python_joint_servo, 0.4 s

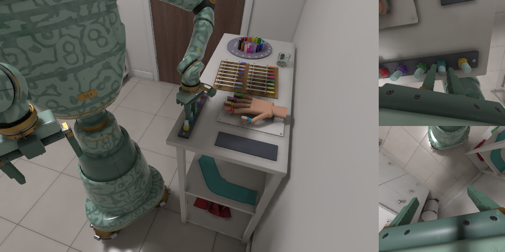R joints 102 40 -107 120 -117 91 -128, 380 -154 1059, 0 0 -100, 0 100 0, 110. L joints 5 68 -44 125 70 -86 -89, 252 327 854, 0 0 -100, 25 -97 0, 25. Torso joints 425. Base. Camera 800 -73 1486, -56 40 -72, 59 81 0
right.servo_j([1.783, 0.705, -1.874, 2.095, -2.047, 1.595, -2.243])
right.gripper.move(0.110)
left.servo_j([0.083, 1.180, -0.770, 2.175, 1.224, -1.505, -1.560])
left.gripper.move(0.025)
torso.move(0.425)
base.move(0.000, 0.000, 0.000)

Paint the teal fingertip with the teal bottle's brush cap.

left.servo_j([0.088, 1.181, -0.775, 2.176, 1.225, -1.504, -1.612])
left.gripper.move(0.007)
